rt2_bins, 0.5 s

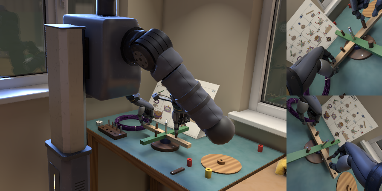R 402 -46 114, 1 -1 -100, 83 56 0, 9, tips 15 29 125, 15 63 124, 7 44 75, -10 40 66, -22 39 60. L 390 157 81, 1 -1 -100, -96 30 -1, 9, tips 15 -30 124, 15 -64 126, 7 -44 74, -10 -40 66, -22 -39 60. Base. Camera -588 -953 658, 63 73 -28, 76 -64 4

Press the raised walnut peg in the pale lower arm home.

0 128 128 128 128 128 128 224 128 128 128 128 129 129 128 128 128 128 128 128 128 128 128 128 128 128 128 128 128 228 128 128 128 128 128 128 128 128 128 128 128 128 128 128 128 128 128 128
